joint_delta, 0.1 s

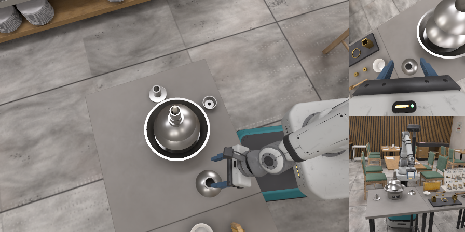R joints -18 5 141 91 -10 117, 482 97 207, 58 0 -82, -18 -97 -13, 72. Torso joints 489. Camera 590 171 999, 0 -33 -95, -99 11 -4

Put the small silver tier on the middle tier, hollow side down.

R412569484539395621500
